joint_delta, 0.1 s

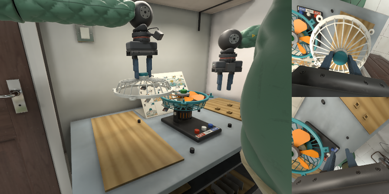R joints 83 64 -94 130 -99 84 87, 574 -273 1001, -1 1 -100, -35 -94 -1, 32. L joints 89 46 -91 127 88 -89 96, 593 112 1083, 0 0 -100, -24 97 0, 44. Torso joints 760. Base. Camera 66 250 1139, 93 -26 -26, -28 -96 -3

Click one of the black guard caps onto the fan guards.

R466531463498447454373500 L518436514461526486531487 T501 B500500500
